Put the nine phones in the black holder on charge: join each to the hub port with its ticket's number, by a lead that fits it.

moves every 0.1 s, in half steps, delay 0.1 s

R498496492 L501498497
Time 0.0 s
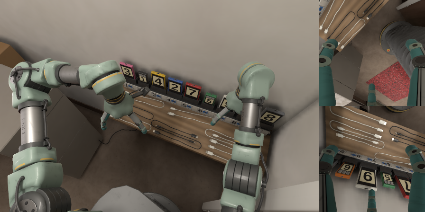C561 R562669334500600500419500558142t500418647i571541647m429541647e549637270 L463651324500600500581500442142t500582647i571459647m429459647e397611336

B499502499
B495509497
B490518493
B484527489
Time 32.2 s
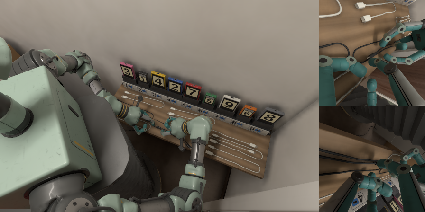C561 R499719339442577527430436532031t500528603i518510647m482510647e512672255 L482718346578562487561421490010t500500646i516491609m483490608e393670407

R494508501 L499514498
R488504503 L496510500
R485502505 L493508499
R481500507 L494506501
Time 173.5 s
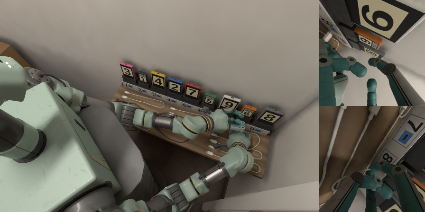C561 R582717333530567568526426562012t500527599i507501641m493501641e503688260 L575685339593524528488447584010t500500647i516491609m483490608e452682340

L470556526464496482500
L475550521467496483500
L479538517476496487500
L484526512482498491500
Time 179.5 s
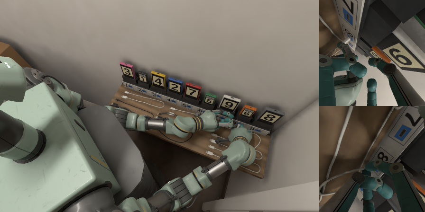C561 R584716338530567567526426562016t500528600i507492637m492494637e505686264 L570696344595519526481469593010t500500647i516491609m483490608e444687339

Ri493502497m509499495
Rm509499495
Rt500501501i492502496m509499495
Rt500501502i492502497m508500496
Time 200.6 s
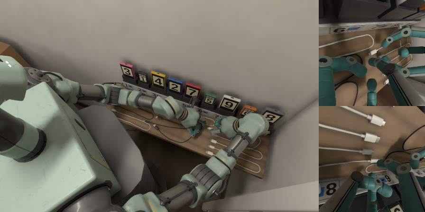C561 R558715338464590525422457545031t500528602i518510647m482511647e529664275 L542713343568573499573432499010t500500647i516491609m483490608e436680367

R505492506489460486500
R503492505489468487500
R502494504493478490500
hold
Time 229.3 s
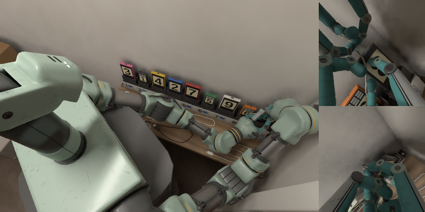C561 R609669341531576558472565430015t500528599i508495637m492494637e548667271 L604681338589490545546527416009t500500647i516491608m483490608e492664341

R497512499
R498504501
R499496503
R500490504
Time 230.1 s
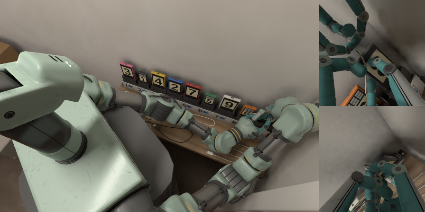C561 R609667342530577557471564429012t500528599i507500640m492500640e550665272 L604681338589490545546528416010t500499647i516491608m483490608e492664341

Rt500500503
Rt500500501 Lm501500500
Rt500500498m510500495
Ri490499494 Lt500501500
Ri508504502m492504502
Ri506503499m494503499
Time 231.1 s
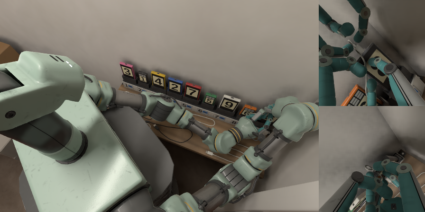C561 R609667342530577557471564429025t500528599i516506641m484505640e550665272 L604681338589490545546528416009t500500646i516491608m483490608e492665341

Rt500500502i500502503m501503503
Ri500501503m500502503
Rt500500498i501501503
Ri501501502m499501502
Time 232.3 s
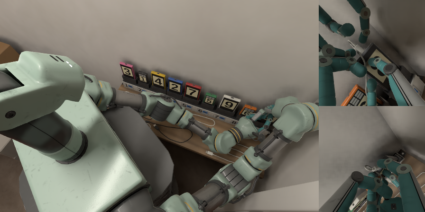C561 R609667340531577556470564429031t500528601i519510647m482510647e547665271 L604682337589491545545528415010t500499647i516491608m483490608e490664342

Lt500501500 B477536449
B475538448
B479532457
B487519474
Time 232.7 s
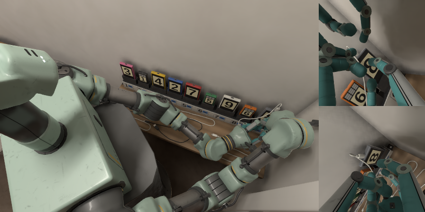C561 R598666324539577551461564434031t500529602i519510647m482510647e528665264 L593680322594489532533528410009t500500647i516490608m483490608e483665342

hold
hold
hold
hold
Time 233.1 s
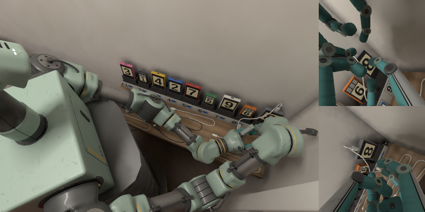C561 R599667321540577550459564435031t500529602i519510647m482510647e527665263 L593682319595491529530528409010t500500647i516490608m483490608e483664341

hold
hold
hold
hold
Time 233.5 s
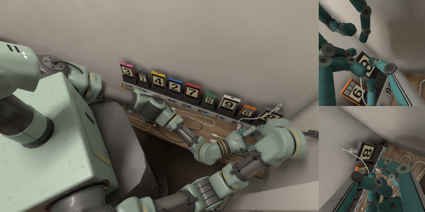C561 R597666321540577550459564435031t500529602i519510647m482510647e527665263 L592681319595490529530528409010t500500647i516490608m483490608e482665342

hold
hold
hold
hold
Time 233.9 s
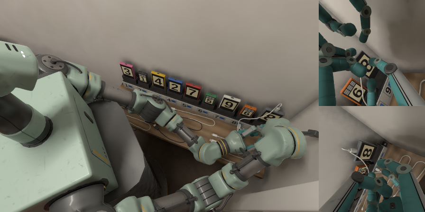C561 R598667320540577550459564435031t500529602i519510647m482510647e527665263 L593681318595490529530528409010t500500647i516490608m483490608e483664341

hold
R492500502500502504500 L492498502496498500500
R489508501501506511500 L487502502489496501500
R482520500503510521500 L477508502478494504500
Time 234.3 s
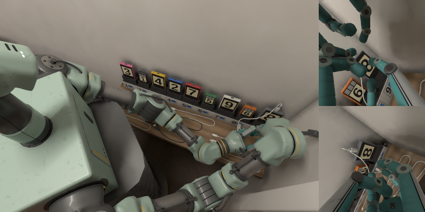C561 R597667321539577550458563435031t500529602i519510647m482510647e527665263 L592681319595490529531527409010t500500647i516490608m483490608e482665341

R474530501503514530500 L467514505467492505500
R465538501502518537500 L459518507459490507500
R461542503502522541500 L454520507454488507500
R460544504500526542500e488500530 L452522507452486507500
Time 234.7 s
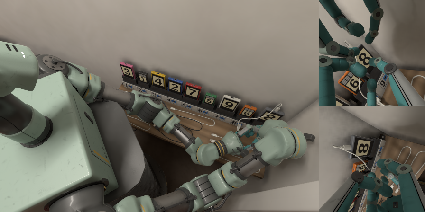C561 R594672320530582549443556440031t500529602i519510647m482510647e525666266 L588684319594499534534511407010t500500647i516490608m483490608e478669342

R461546503499526543500e488500530 L451524508452486507500
R461546503496528542500e489498532 L452524507451486508500
R461546503496528542500e496496515 L452522507452486507500
R461544503493530541500e502496504 L452522507452486507500
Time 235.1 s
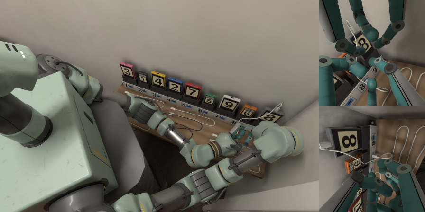C561 R588681321517588544423540450031t500529602i519510647m482510647e523666270 L580689320591514540541488410010t500500647i516490608m483490608e472676342

R461544503492530539500e503496501 L453522509452486507500
R461544501490532538500 L453524509452486507500
R461544503489532537500 L453522509452486507500
R461542503487532537500 L452522507451486508500
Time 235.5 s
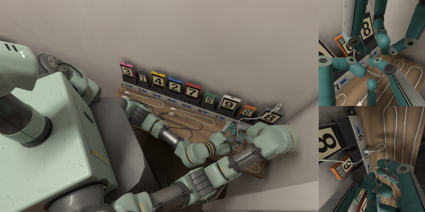C561 R581689321504592539409519463031t500529602i519510647m482510647e523666271 L573694322587528541549467419010t500500647i516490608m483490608e465681340

R461542503486532536500 L453522509451486508500
R463542502485534534500 L453522509451486508500
R463542502484534532500 L453524509452486507500
R463542502483536533500 L452524510452484507500
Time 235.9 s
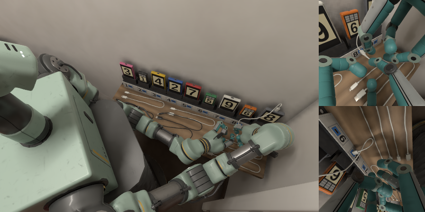C561 R576696321492594532402498480031t500529602i519510647m482510647e521666274 L565698323582543537557449435010t500500647i516490608m483490608e458685338

R496496500500500500500 L498496501500500500500
hold
hold
L505494497
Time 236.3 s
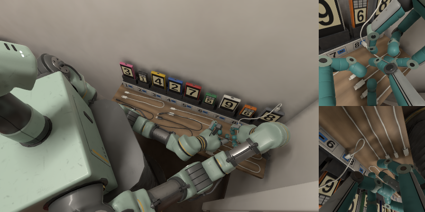C561 R575698321489595531401494484031t500529602i519510647m482510647e521666274 L564699323581546536558446439010t500500647i516490608m483490608e458685338

hold
hold
L494498501497500499500
L490500503494498501500
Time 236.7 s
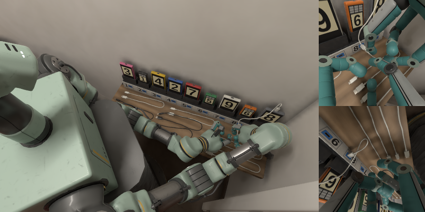C561 R575697321490594531402495483031t500529602i519510647m482510647e521666273 L565699323581545537557447438010t500500647i516490608m483490608e458685339

L482506504486496502500
L474512506475492503500e490506511
R496498500498502501500 L468516507467490505500e485508514
R493500499496504502500 L461518508461488506500
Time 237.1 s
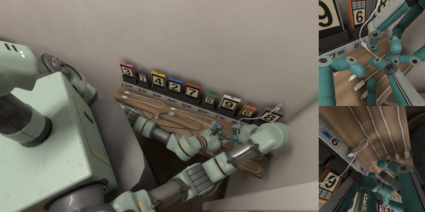C561 R575697321490594531402495483031t500529602i519510647m482510647e521666273 L562700323580549534560442444010t500500647i516490608m483490608e456686339

R487506502495510507500 L457522507457488507500e470514508
R482514500492516511500 L457522507455488508500e472514516
R476524501488522517500 L455522508455488508500e471512518
R470530501484528521500 L456522510455486508500e473512522
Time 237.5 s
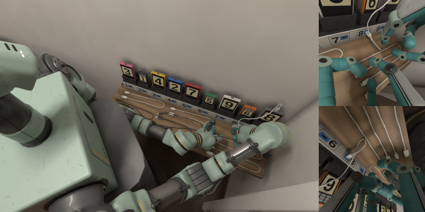C561 R573699321488595529401491489031t500529602i519510647m482510647e521666275 L556704324576560527565434463010t500500647i516490608m483490608e451689341

R468536502481532525500 L457522507454486507500e473510526
R468538502479534526500 L456524510454486507500e469512528
R466538503479534526500 L458522509457488507500
R466536503479534526500 L460522508459488507500
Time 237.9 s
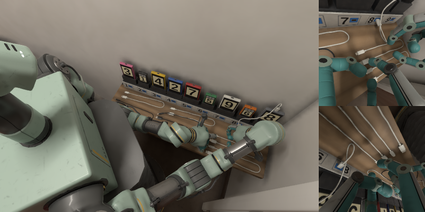C561 R569706321479595522403477508031t500529602i519510647m482510647e519666278 L549709325571568516570430486010t500500647i516490608m483490608e445691345

R467536500481532525500 L467518505465490506500
R469534500482530522500 L476512505475492503500
R473528500485526519500 L484508503484496503500
R479520499489520514500
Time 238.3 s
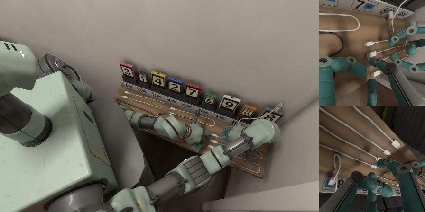C561 R564712322470594516410466528031t500529602i519510647m482510647e519664280 L544712326569572506572431503010t500500647i516490608m483490608e441693346

R487510500494512510500
R491504500
hold
hold
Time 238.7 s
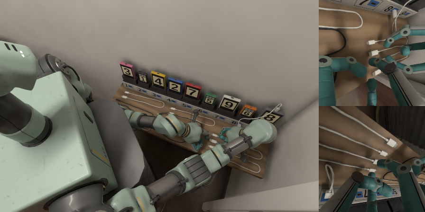C561 R562715322466593515414462536031t500529602i519510647m482510647e520664280 L543713326568573505573432505010t500500647i516490608m483490608e440693346

L497496499
hold
hold
hold
R496494495
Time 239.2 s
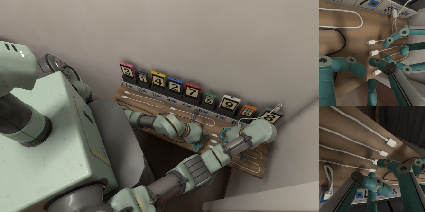C561 R562715322466593515414463536031t500529602i519510647m482510647e520664280 L543713326568573505573432505010t500500647i516490608m483490608e440693346

hold
hold
hold
L498498501
R495502498500502500500 L503502501
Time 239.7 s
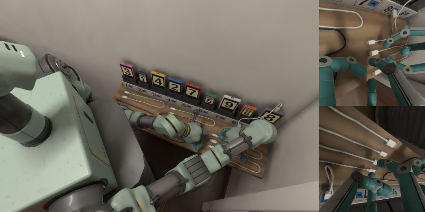C561 R562714321466593515414463536031t500529602i519510647m482510647e519664280 L543713326568573505573432505010t500500647i516490608m483490608e440693346

R493508499 L507508501
R491518500 L516516501
R490524503498502501500 L522524500
R492526502 L525528501
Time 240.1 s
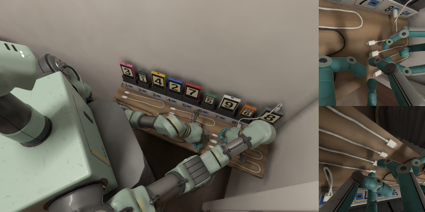C561 R561717322466593515415463536031t500529602i519510647m482510647e519665279 L545714326568573505573432505010t500500647i516490608m483490608e442692347

R494522501500502500500 L521528501
R496514500 L512522501
R495508498 L503516501
L496512502500502500500
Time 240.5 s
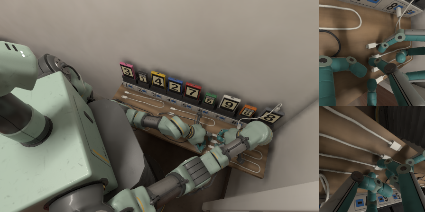C561 R561721322465593515415462537031t500529602i519510647m482510647e519665278 L548719327568573505573432505010t500500647i516490608m483490608e443691348

L494508501
L494506501
R497496499 L495504503
Lt500499500
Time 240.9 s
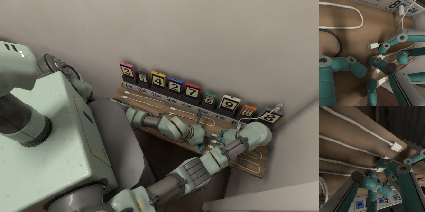C561 R561721322466593515415462537031t500529602i519510647m482510647e519665278 L548721327568573504573432504010t500501647i516490608m483490608e443692349

hold
hold
hold
Lt500498499
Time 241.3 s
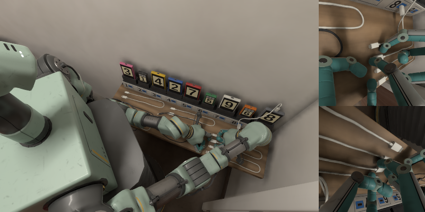C561 R561721322466593515415462537031t500529602i519510647m482510647e519665278 L548721327568573504573431504010t500501647i516490608m483490608e443692349

hold
Ri492496499m507496499
Ri488493494m512493494 Lt500497499
Ri488493494m512493494
Ri488493493m512493493
Ri489494492m511494492
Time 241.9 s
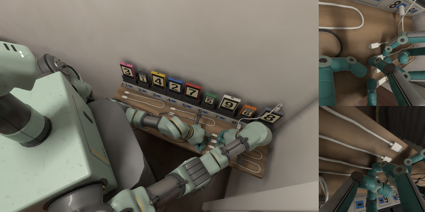C561 R561721322466593515415462537014t500529602i507503642m493504642e519665278 L548720327568573504573431504009t500500647i516490608m483490608e443692349

Ri488494492m512494492
Ri488496492
Ri489497494m510498494
Rt500499498i490499494 L499498498t500501500
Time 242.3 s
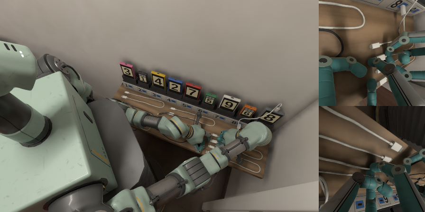C561 R561721322466593515415462537012t500529602i507500641m494500640e519665278 L548721327568573504573432504011t500498646i516490608m483490608e443692349

Rm509500495
Rt500499498i490499495
hold
hold
L496494500
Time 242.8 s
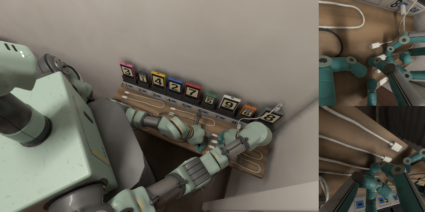C561 R561721322466593515415462537011t500528600i507501641m493500640e519665278 L548721327568573504573432504010t500500646i516490608m483490608e443692349

L491490500
L484480499
R496494500 L478472500
R497488499 L468456498
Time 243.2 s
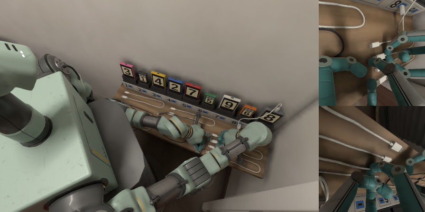C561 R561721322466593515415462537011t500528600i507501641m493500640e519665278 L546719327568573504573432504010t500500646i516490608m483490608e442692349

R497482499 L459448498e478508486
R497474499 L459448498
R495468498 L468456498
R495466498 L479472499
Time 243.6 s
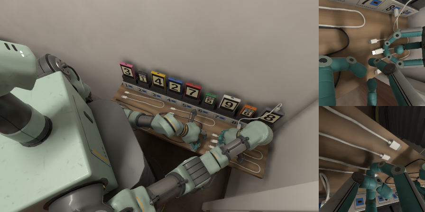C561 R561718322466593515415462537011t500528600i506501641m493500640e519665279 L540712326568573504573432504010t500500646i516490608m483490608e438693346

R496468497
R497474499
R497480499
hold
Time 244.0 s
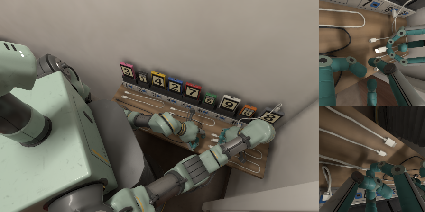C561 R561714322466593515415462537011t500528600i506501641m493500640e518665280 L539710327568573504573432504010t500500646i516490608m483490608e438694346

hold
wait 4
R497494499
R503488501
R507482505e524482491
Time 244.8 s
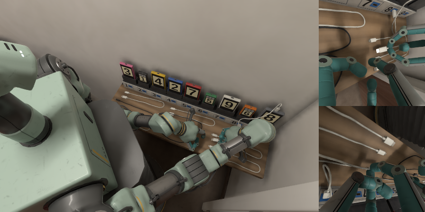C561 R561714322466593515415462537011t500528600i506501641m493500640e519664281 L539710326568573504573432504010t500500646i516490608m483490608e438694346

R512476507e536476483
R513474509e542472473
R511474508e543472470
R504478505e540476463
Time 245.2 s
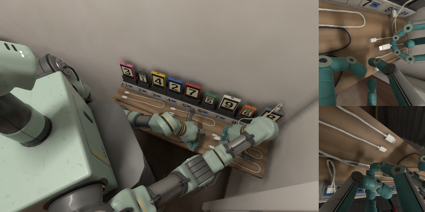C561 R563711324466593515415463537011t500528600i506501641m493500640e524661277 L539710327568573504573432504010t500500646i516490608m483490608e438694346

R496484500e535482458
R488490494e531488454
R484496490e526494452
R481502487e521498452
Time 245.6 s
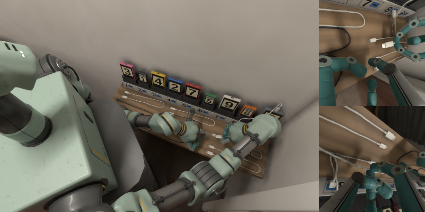C561 R563709324466593515415463537011t500528600i506501641m493500640e529659270 L539710326568573504573432504010t500500646i516490608m483490608e438693346

R481504487e516500459
R484504490e512500470
R489500492e506498486
R494498496e505496496
